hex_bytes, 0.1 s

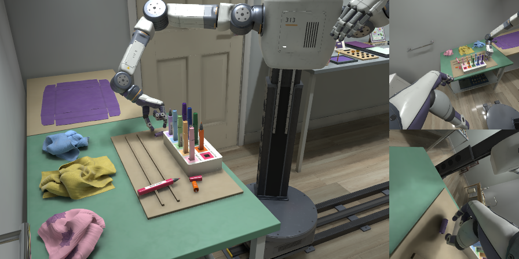R -144 606 1234, 23 90 -38, 90 -6 42, 21, tips 15 21 124, 15 71 125, 6 43 74, -10 40 66, -21 39 59. L 459 203 1066, -14 94 32, 85 -6 53, 96, tips 15 12 123, 21 -106 124, 4 -106 125, -13 -107 122, -28 -104 102. Base. Camera 1456, 0 45 89, 100 0 0

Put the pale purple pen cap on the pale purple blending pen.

7F77FF7FF8148638DED49800800800800800800800800800800800800800800800800800800800800800000800800800800800800800800800800800800800800800800800800
